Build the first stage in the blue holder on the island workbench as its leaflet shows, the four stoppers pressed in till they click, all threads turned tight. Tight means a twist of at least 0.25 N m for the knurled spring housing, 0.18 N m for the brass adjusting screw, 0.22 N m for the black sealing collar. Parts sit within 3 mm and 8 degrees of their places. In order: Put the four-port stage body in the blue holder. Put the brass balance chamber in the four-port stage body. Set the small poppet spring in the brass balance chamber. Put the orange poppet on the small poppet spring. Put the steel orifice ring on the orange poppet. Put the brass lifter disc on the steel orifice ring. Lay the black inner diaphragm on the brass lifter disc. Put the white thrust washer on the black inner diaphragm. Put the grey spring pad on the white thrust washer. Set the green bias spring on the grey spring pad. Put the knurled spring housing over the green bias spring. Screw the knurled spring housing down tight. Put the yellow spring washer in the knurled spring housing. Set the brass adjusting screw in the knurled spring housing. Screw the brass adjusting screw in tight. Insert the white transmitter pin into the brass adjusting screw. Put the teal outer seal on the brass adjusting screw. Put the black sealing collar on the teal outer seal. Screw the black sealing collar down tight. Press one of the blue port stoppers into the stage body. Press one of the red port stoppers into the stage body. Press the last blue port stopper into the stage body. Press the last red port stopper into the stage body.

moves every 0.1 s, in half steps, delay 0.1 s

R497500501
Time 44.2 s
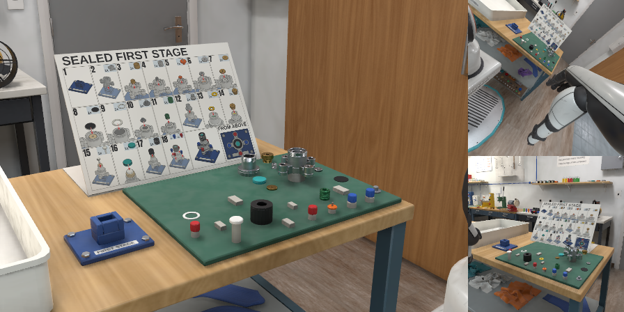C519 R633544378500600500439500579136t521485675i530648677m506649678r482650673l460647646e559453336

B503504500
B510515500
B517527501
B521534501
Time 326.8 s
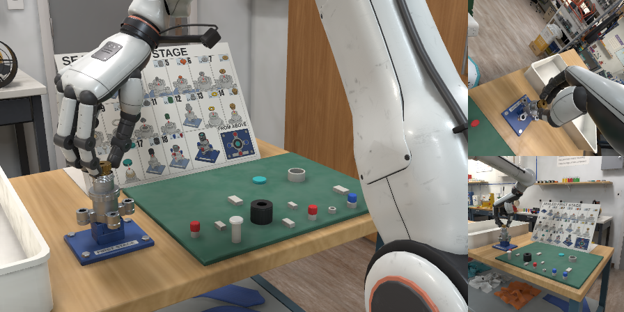C519 R446571439487599504439495421021t521544676i533588678m509586678r486558593l470555584e519488376

Rt501509498i499494499m500495499r500500496l501501496
Rr500500496l501501497
R501498498500506500500m500495498r500500496l501501497
R502500497500512500500t501508498r500501496l500501497
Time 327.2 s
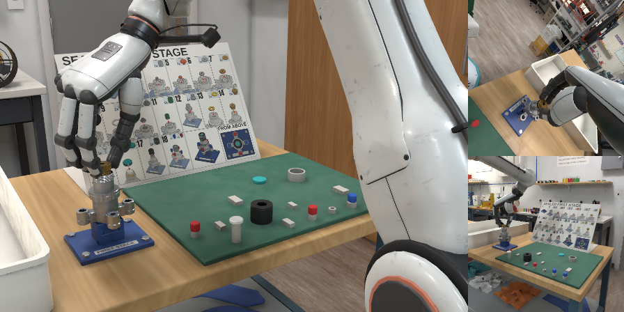C519 R446571439487599503439494421020t521545676i533587678m509585678r486558587l470557578e519488377

R502500497500534500500t501506499i500496499m500497499r499501496l500501497
R501498496502562501500t501505499i500497499r499501496l500501497
R502498494502578501500t501504499m500498499r499501497l500501498
R501498496502582501500t501504499i499498499r500502499
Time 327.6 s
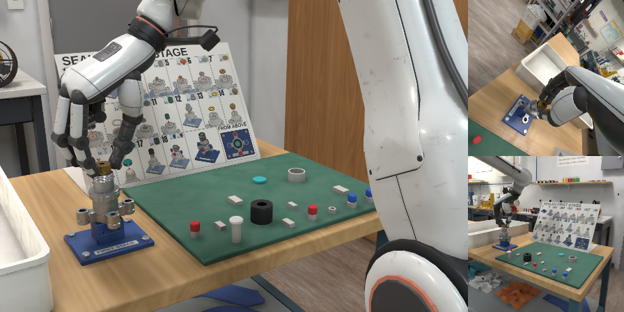C519 R446571439489599507417495445020t521544676i534586678m509585678r486558582l469558574e523483370

R501500496503580502500t502503500i500499500m500499500r500501501l501499502
R501498496503574502500t502503499r500500503
R501498496503566502500t502506499m500498500r500500502
R499498497503560502500t502505499i499498499
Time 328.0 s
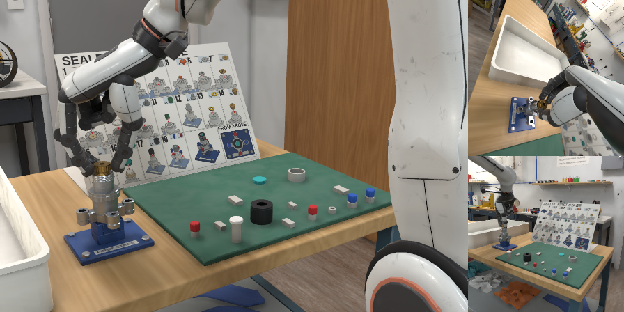C519 R446571439496599511400496499021t521544677i534587678m509586678r486559584l470558576e531477353

R499498497503554502500t502504499i499499499m500498499l500500501
R499498497503546502500t501503499m500499499r500500501
R499498497503540502500t501502500i500499500r500499502l500499502
R499498497503536499500t501505499i500498499m500498499l501499502
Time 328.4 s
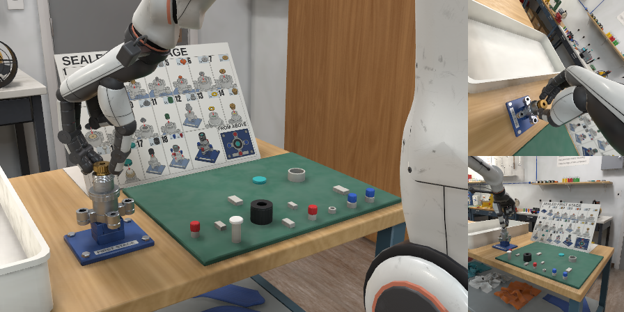C519 R446571439500599513407495537021t521544676i534587678m509586678r486559585l469558577e535475344

R499496497503532499500t502509498i499496499m500496499r500500499l501500499
R499498497502530501500t502508498r500501496l501501497
R498496499502528501500
R498496499503528499500r499501497l500501497
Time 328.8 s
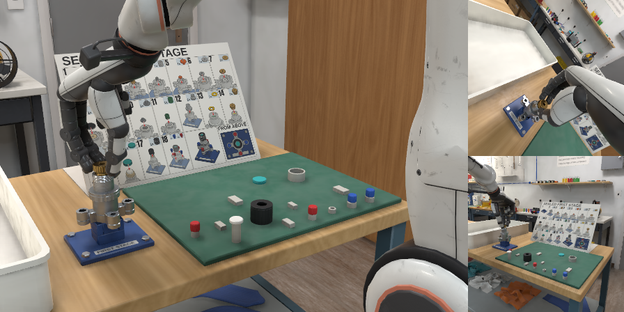C519 R446571439503599513419495558020t521544676i533586678m509586678r486559583l470558576e537474340

R498498499501528498500t502506499i500498500r499501498l500501498
R498496499500528500500m500497499l500501499
R498498499500530500500t502505499r500500501l500500501
R498498499502534501500t502504499i500499500m500498499r500500502l501499502
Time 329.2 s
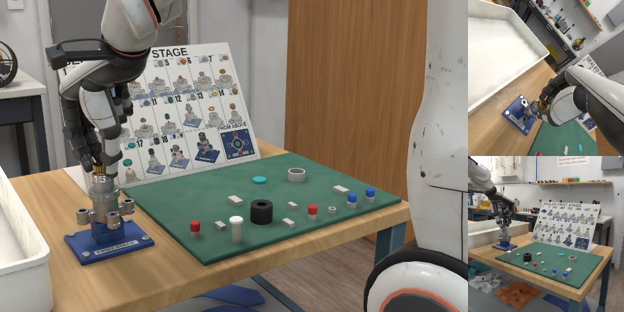C519 R446571439505599512433495574021t521544677i534586678m509586678r486560581l469559574e537474340

R498498499501540498500t502503499r500499503l501499503
R498498499501548498500i500500499r500499503l501499503
R497498501501560498500t501502499m500498499r500499504l501499503
R499498502501572498500t501502500r500499504l501499503
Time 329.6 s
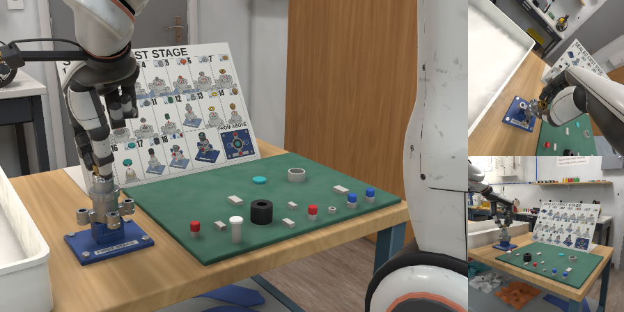C519 R446571439509599509460495592021t522544676i534586678m509586678r486559585l470557577e535474341

R498498503501580498500t501505499i500498500m499496498r500500502
R498498503501584498500t501510498i499497500m499494498r500501498l500500499
R498498503499586497500t502512497i499496500m499494498r500501496l500501497
R499498504499586497500l501501497
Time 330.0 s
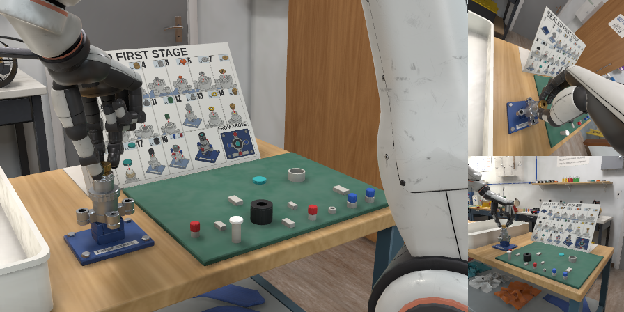C519 R446571439512599503519494598020t521544676i534586678m509586678r486559586l470557579e522477347

R499498504499584497500t502509498i500498499r500501496l501501497
R502498504498586499500t502506498i500499499m500497498r500501496l500501497
R502498504498584499500t502505499m500497499r499501498
R502498504498582499500t501504499i500499500m500498499r500500501l500500501
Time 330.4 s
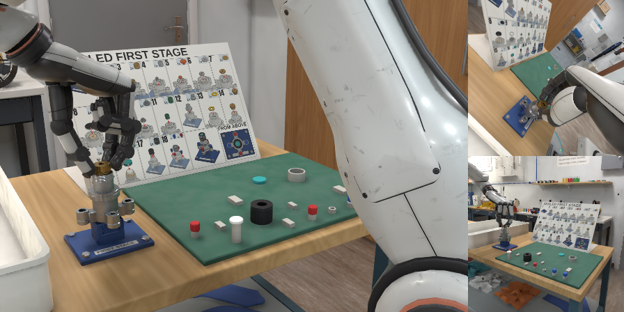C519 R446571439511599495579495562020t521544676i534586678m508586678r486560581l469558574e501488361

R502498501498556499500t500502500i500499500m500499500r500500501l501500501
R502500501497518498500t500501500i500499500m500499500
R501498498498476499500t500499500i500501500m500500499
R501498498498442499500t500498500i500502500m500501499
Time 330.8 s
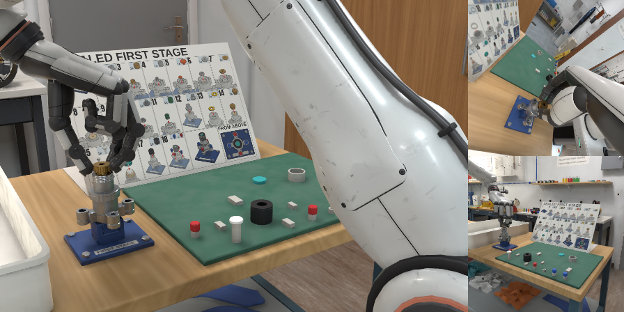C519 R446571439510599492590494543021t521544677i534586678m508587679r486560583l470558575e495494367

R502498494500422500500t500497500i500503500m500502500
R502498494502418501500t500497500i500504500m500503500
R502496494502416501500t500496500i500506500m500506500r500498504l500499502
R502494497502416501500t500498500r500497505l499500504
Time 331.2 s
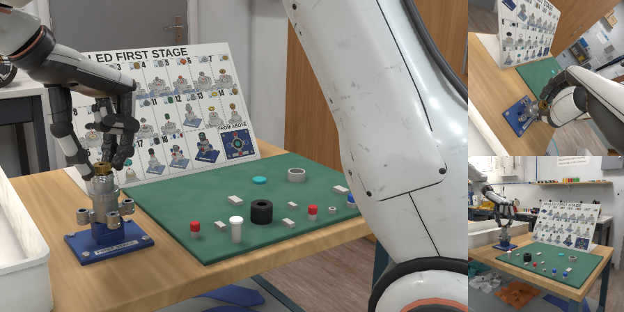C519 R446571439514599497552495585028t521540677i534590678m508590678r486560583l470558575e507484357

R503496495502416504500r500497505l499500505
R506496494502418504500r500498504l500500504
R506496494502418504500r500500503
R505496496501422503500r500500503l501500502
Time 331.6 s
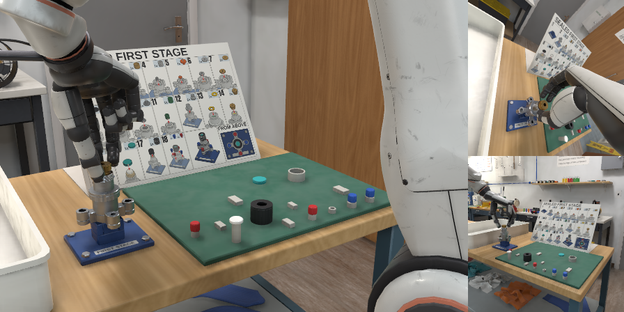C519 R446571439514599506492495600034t521539677i534594678m508594678r486556589l469558581e524476347

R505496496501430503500r500500503l501500502
R506494499499440504500r500500503l500499502
R506494499501454506500r500501502l500499501
R506496502502462504500l500499501
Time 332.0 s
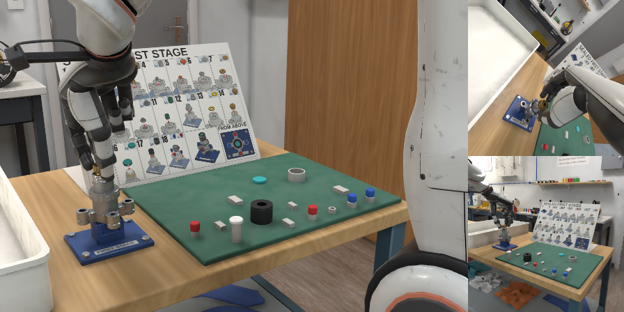C519 R446571438508599512442495581034t521539677i534594678m508594678r486556593l469557583e536474340

R504498501501466503500l501499501
R503496502499470502500
R504496501499474502500l501499501
R504498501499474502500
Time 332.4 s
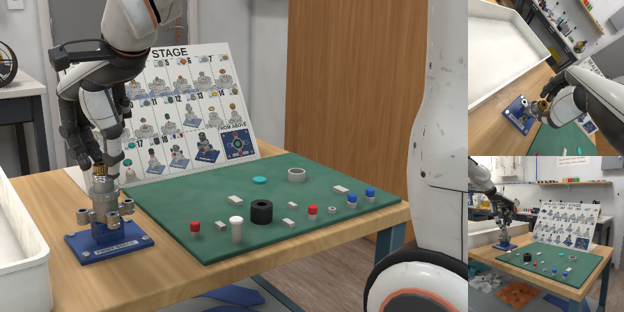C519 R446571439505599513426495567034t521539677i534594678m508594678r486557594l470556584e537474339

R504498501499472502500
R504498501499472502500
R503498499499472502500
R503498499499468502500
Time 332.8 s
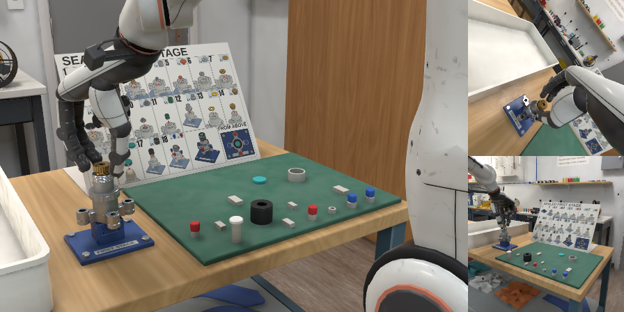C519 R446571439502599514414495550034t521539677i534594678m508594678r486557594l470555585e537474340

R504500501500464500500
R504500501500462500500
R502498501497456501500
R502498501497450501500
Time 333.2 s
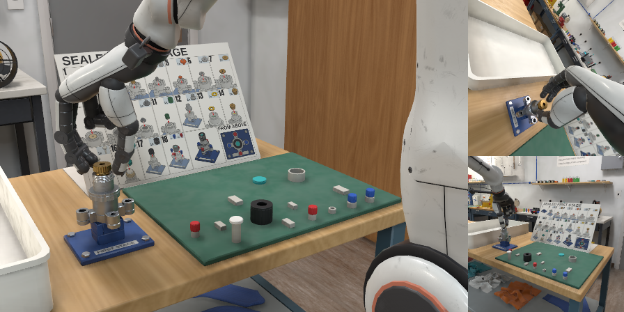C519 R446571439498599514402495520034t521539677i534594678m508594678r486557594l470555585e535475345

R503500502497444501500
R504500501497438501500
R506500502498430499500
R503500502498424499500t500501500i500499500
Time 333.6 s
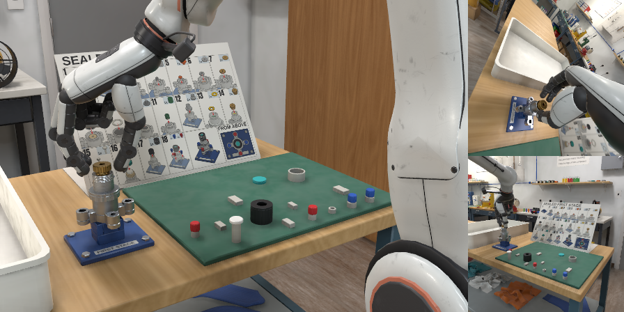C519 R446571439492599513402495480034t521539677i534594678m508594678r486557594l470555585e531477354

R503500502497420498500t500505500i500495500m501495500
R503500502495420497500t500505500
R503500502495436497500t500505500i500495500m500495500
R503502502495462497500t500503499m500498499
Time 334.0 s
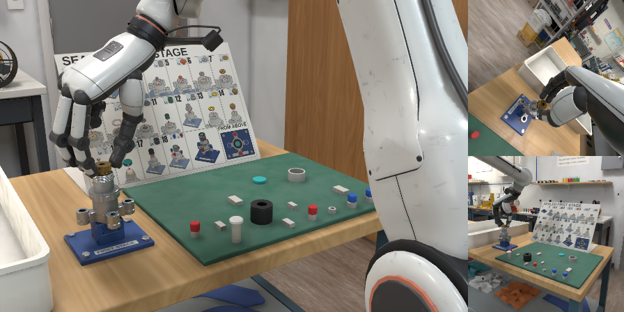C519 R446571439486599507430495429025t521543677i534589678m509590678r486557594l470555585e523484371

R503500499497482498500t501512497i499495498m499495498r500501497l500501497
Rt502518495i498492497m500493497r500500496l501500496
Ri498492497r500500496l501501496
Rt502517495i499491498m500494498r500500496l501501496
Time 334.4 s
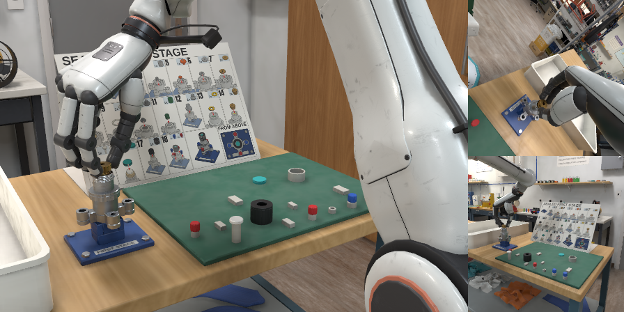C519 R446571439486599504439494421019t521547676i533587678m509586677r486557591l470556582e519488376

Rt502515496r500500496
R502498497498504499500t501514496r500500496l500501497
R502500497498512499500t501513497i499493498m500496499r499501496l500501497
R501500496500534500500t501511497i499495498m500497499r499501496l500501497
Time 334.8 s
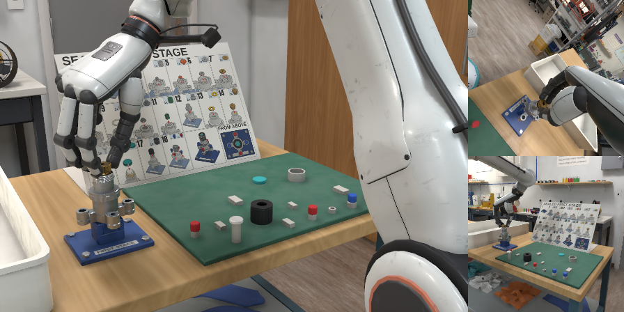C519 R446571439487599503437494422019t521546676i534587678m509586677r486557586l470557577e519488377

R502498494502562501500t502509498i499496499m500498499r500501496l500501497
R502498494502578501500t502507498i499497499r500501497l500501497
R499498494502582501500t502506498m500499499r500502497
R499498494502578501500i499497499m500499500l500501498
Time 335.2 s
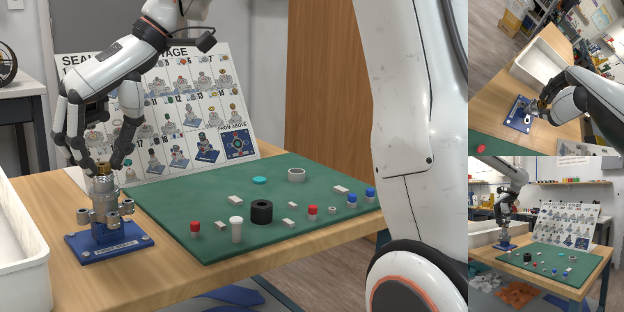C519 R447571439491599508409495458020t520546676i534587678m509586677r486558581l469559573e525481366

R501498496503574502500r499502499
R501498496503566502500t503511497i499496499m500497499r499502499
R501498496503562502500t503513497i499495499m500496499
R498498496503552502500i499494498m500495498
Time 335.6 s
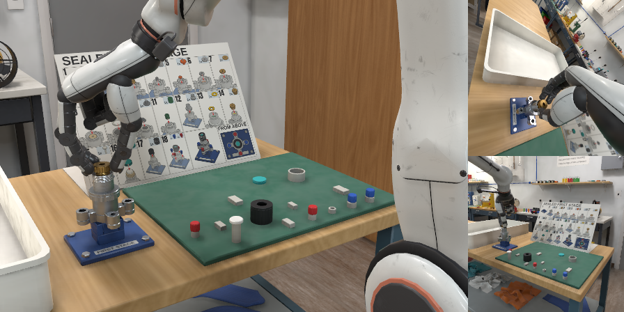C519 R447571439497599511401496510020t520546676i534587678m509586677r486561579l469560572e532476350

R498498496503546502500t503513497
R499498497504542501500t503512497
R499498497503536499500t503511498i499495499m499497499
R498498499502532501500
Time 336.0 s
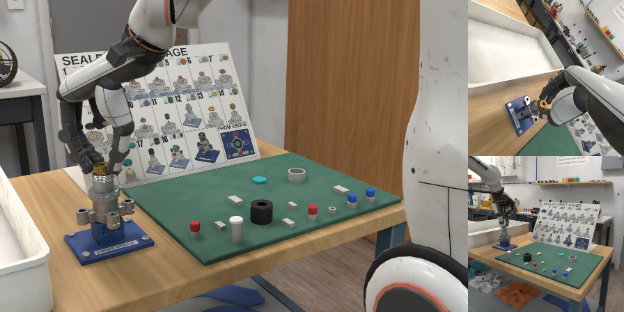C519 R447571439501599513410495543019t520546676i534587678m509586677r485561579l469560572e536474342

R498498499502530501500t503510498
R498498499503528499500t503509498i499496499m500498499
R498498499503528499500t503506498i499497499
R498498499502528501500t503505499m500499500l501499501
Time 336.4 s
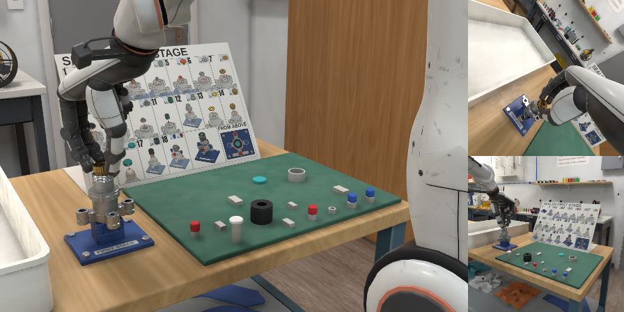C519 R446571439504599513421495562019t521546677i534587678m508586677r485561579l469560572e537474340

R498498499502530501500t502504499i500498499r500500502l501499502
R498498499500532500500r500499503
R497500501501534498500t503505499r500499502l501499502
R497500501501540498500
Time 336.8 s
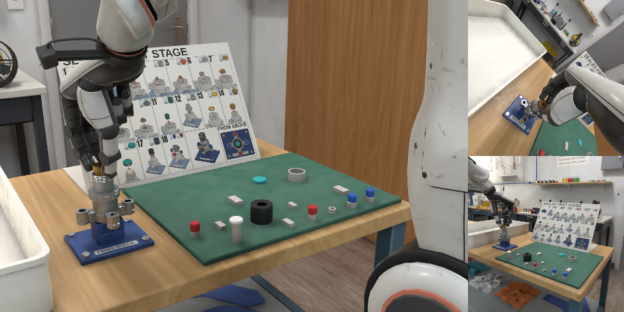C519 R446571438506599511437495578020t521545677i534587678m508587678r486560582l469559574e537474339

R497498501500546500500t503506499m500498499r500500499
R499498502502558501500t502508499i499497500m500497499r500501498l500501499
R498498503501572498500t501507498
R498498503501582498500l500501499
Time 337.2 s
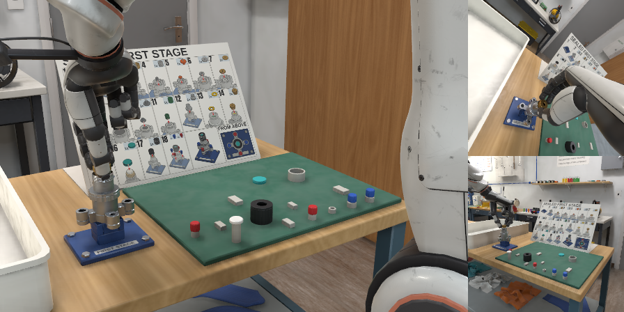C519 R446571438509599508472495596020t522546677i534587678m508587678r486560581l469559574e533475342

R499498504501584498500t501505498
R499498504502584497500t501504499i500499499m500498499r500499501l501499501
R501498506499586497500t501504499r500499503l501499503
R501498506499586497500r500499504l501498503
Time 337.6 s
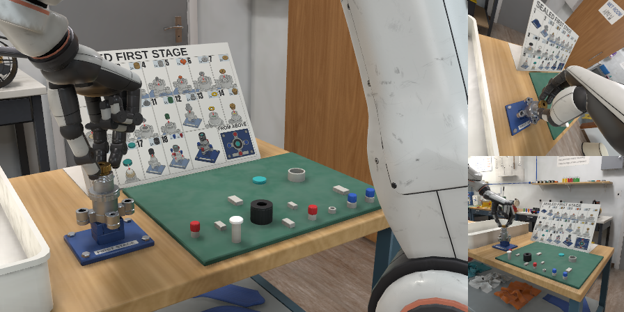C519 R446571439512599502533494594021t522545677i533586678m508587678r486560581l469559574e518478350

R502498504498586496500t501507499i500498500m500497499r500500502l501499502
R502500504498584496500t501509498i500497500r500500499l500500499
R504500505498582499500m500496498r500501497
R505500503498556499500t500504499i500499499m500498499r500500499
